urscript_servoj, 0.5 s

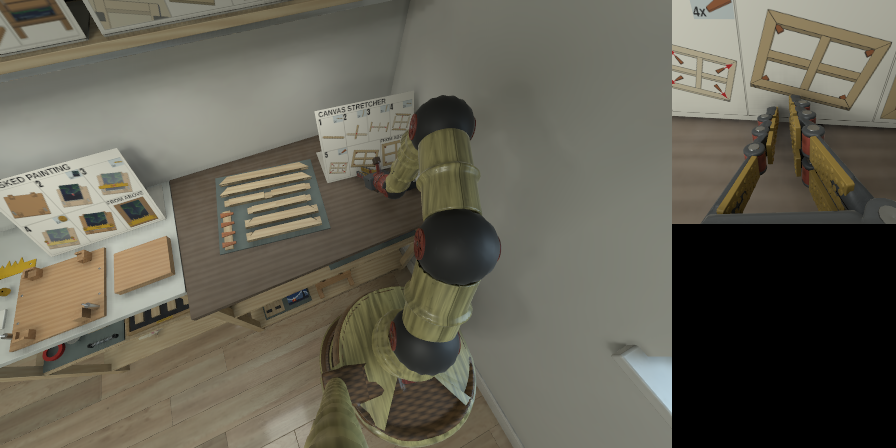R joints 17 31 43 91 145 40 11, 723 -99 32, 78 15 -60, 19 -98 0, 13. Torso joints 261. Base. Camera 41 175 914, 46 -10 -88, -22 -98 0
servoj([0.2882, 0.5346, 0.7462, 1.5895, 2.5334, 0.6947, 0.1906])
rq_move(231)
set_torso([0.261])
set_base([0.000, 0.000, 0.0000])

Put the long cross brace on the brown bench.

servoj([0.2974, 0.4816, 0.7437, 1.6348, 2.5157, 0.6888, 0.2018])
set_base([0.000, 0.000, 0.0002])
